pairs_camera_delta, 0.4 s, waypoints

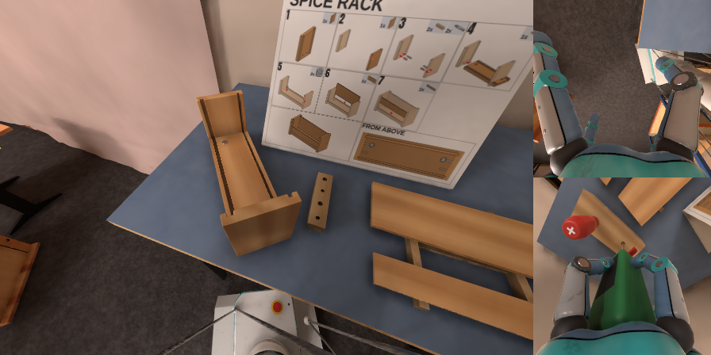R 522 -8 125, -1 64 77, 36 -72 60, 35, tips 0 -23 122, 24 0 122, 0 25 122, -24 0 122. L -355 -29 153, 0 60 80, 87 -40 30, 112, tips 0 63 123, 96 0 109, 0 -63 124, -95 0 109. Base. Head -5 52. Camera 309, 0 -62 -79

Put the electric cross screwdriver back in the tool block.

R: position x=-1 y=+5 z=+5 rotation rx=-0.5 ry=-0.4 rz=+0.3 grip=-14 thumb thumb_x=+0 thumb_y=+32 thumb_z=-22 index index_x=-43 index_y=+1 index_z=-35 middle middle_x=+0 middle_y=-44 middle_z=-35 ring ring_x=+43 ring_y=+1 ring_z=-34 | L: position x=+0 y=+0 z=+0 grip=+1 thumb thumb_x=+0 thumb_y=+0 thumb_z=+0 index index_x=+0 index_y=+0 index_z=+0 middle middle_x=+0 middle_y=-1 middle_z=+0 ring ring_x=-2 ring_y=+0 ring_z=-2 | base forward=+0 left=+0 turn_left=+0.0 | head pan=-0.1 tilt=+0.1
